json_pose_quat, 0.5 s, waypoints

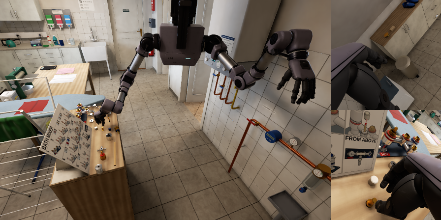R 284 -570 70, -1 0 -100, -50 -87 0, 24, tips 15 27 124, 22 67 125, 5 67 125, -11 40 66, -27 38 59. L 593 425 530, 0 0 -100, -100 0 0, 96, tips 15 12 123, 26 -105 124, 5 -106 125, -16 -106 122, -40 -102 103. Base. Camera 1186 -86 831, -83 0 -57, -2 100 3
{"right": {"position": [0.284, -0.570, 0.070], "rotation": [0.001, 0.966, -0.258, -0.003], "gripper": 0.024, "thumb": [0.015, 0.027, 0.124], "index": [0.022, 0.067, 0.125], "middle": [0.005, 0.067, 0.125], "ring": [-0.011, 0.040, 0.066], "little": [-0.027, 0.038, 0.059]}, "left": {"position": [0.593, 0.425, 0.530], "rotation": [0.000, 0.707, -0.707, 0.000], "gripper": 0.096, "thumb": [0.015, 0.012, 0.123], "index": [0.026, -0.105, 0.124], "middle": [0.005, -0.106, 0.125], "ring": [-0.016, -0.106, 0.122], "little": [-0.040, -0.102, 0.103]}, "base": [0.000, 0.000, 0.000]}

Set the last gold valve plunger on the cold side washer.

{"right": {"position": [0.285, -0.569, 0.032], "rotation": [0.000, 0.967, -0.256, -0.003], "gripper": 0.025, "thumb": [0.015, 0.028, 0.125], "ring": [-0.011, 0.040, 0.065]}}
